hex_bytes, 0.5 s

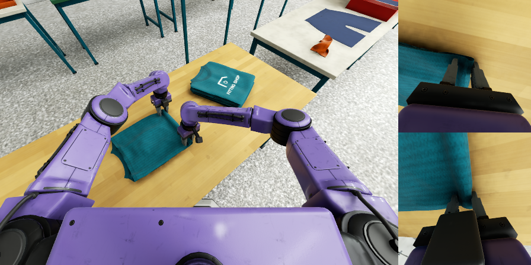R -58 669 339, -12 99 -9, 76 15 63, 33. L -205 668 520, -12 99 -9, 76 15 63, 33. Base. Head 0 60. Camera 1488, 0 87 50, 100 0 0

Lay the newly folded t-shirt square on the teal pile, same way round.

8007BA8008317FF801C158067B880682E800801C21800800800800800
